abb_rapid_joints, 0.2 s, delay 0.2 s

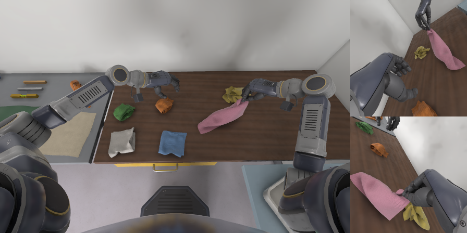R joints 63 40 -42 87 71 -87 -52, 508 -312 975, 15 16 -98, 68 70 22, 0, tips 14 50 123, 22 50 125, 3 52 127, -13 47 122, -27 49 109. L joints 43 66 -87 86 101 -40 -42, 538 20 987, 15 -35 -93, -36 85 -38, 45, tips 15 -17 124, 21 -77 125, 4 -77 125, -12 -77 122, -28 -79 109. Torso joints 623. Base. Head 0 57. Camera 104 -1 1470, 54 0 -84, 0 -100 0
T_ROB_R: MoveAbsJ [63.0,40.4,-42.4,87.3,70.7,-86.9,-51.5], vmax, fine, tool0;
T_ROB_R: g_MoveTo 0.0;
T_ROB_R: Set_thumb [13.9,49.8,122.5];
T_ROB_R: Set_index [21.6,49.7,125.4];
T_ROB_R: Set_middle [3.4,52.1,127.4];
T_ROB_R: Set_ring [-12.5,46.7,122.0];
T_ROB_R: Set_little [-27.5,48.9,109.0];
T_ROB_L: MoveAbsJ [42.5,66.5,-86.9,85.7,101.1,-39.7,-41.7], vmax, fine, tool0;
T_ROB_L: g_MoveTo 45.1;
T_ROB_L: Set_thumb [14.8,-16.7,124.3];
T_ROB_L: Set_index [20.7,-77.0,125.2];
T_ROB_L: Set_middle [4.0,-76.7,125.4];
T_ROB_L: Set_ring [-12.3,-77.3,121.6];
T_ROB_L: Set_little [-27.6,-79.2,109.0];
Set_torso [622.6];
Set_base [0.0,0.0,0.0];
Set_head [-0.1,57.4];

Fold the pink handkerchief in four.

T_ROB_R: MoveAbsJ [63.3,40.6,-42.3,84.4,70.8,-86.6,-54.1], vmax, fine, tool0;
T_ROB_R: Set_thumb [19.8,82.4,101.6];
T_ROB_R: Set_index [18.9,27.7,114.0];
T_ROB_R: Set_middle [5.1,37.0,119.0];
T_ROB_R: Set_ring [-12.5,47.5,121.9];
T_ROB_R: Set_little [-27.0,49.3,108.7];
T_ROB_L: MoveAbsJ [41.6,68.7,-89.6,87.2,98.0,-35.9,-35.3], vmax, fine, tool0;
T_ROB_L: g_MoveTo 45.5;
T_ROB_L: Set_thumb [15.0,-16.5,124.3];
T_ROB_L: Set_middle [4.1,-77.4,125.4];
T_ROB_L: Set_ring [-12.2,-77.4,121.6];
T_ROB_L: Set_little [-27.6,-79.4,108.9];
Set_base [0.1,0.1,0.0];
